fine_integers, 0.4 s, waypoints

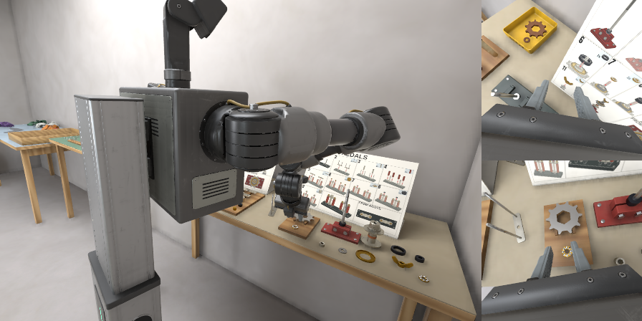R 448 -118 63, 57 22 -79, 35 -94 0, 36. L 489 525 156, 47 40 -79, 65 -76 0, 50. Base. Camera -235 -571 488, 64 72 -27, 76 -65 5
44839,-11787,6287,-28203,-5056,-9647,3552,48922,52474,15589,-26020,-9583,-9021,4963,0,0,0

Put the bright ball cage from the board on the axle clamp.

45545,-12350,2727,-28177,-5222,-9736,3552,48940,52433,15614,-26028,-9596,-9004,4963,2,0,-2
